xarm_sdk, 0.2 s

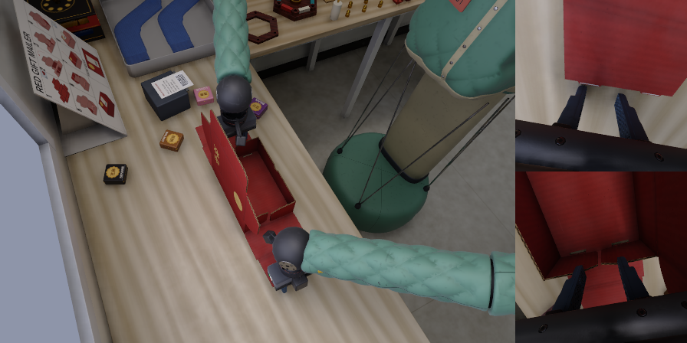R 784 -91 863, 1 0 -100, 100 -6 1, 44. L 827 317 795, -3 18 -98, -100 8 5, 40. Base. Camera 1031 410 1694, -28 -41 -87, -87 49 5
right.set_servo_cartesian([783.6, -91.3, 863.2, 179.3, -0.1, 86.8])
right.set_gripper_position(340)
left.set_servo_cartesian([827.3, 317.1, 794.9, 177.2, 10.4, -95.2])
left.set_gripper_position(308)
base.move(0.0, 0.0, 0.0)

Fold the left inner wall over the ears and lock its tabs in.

right.set_servo_cartesian([781.7, -91.2, 848.8, 180.2, -0.2, 87.0])
right.set_gripper_position(352)
left.set_servo_cartesian([826.6, 306.7, 792.1, 179.7, 10.0, -95.2])
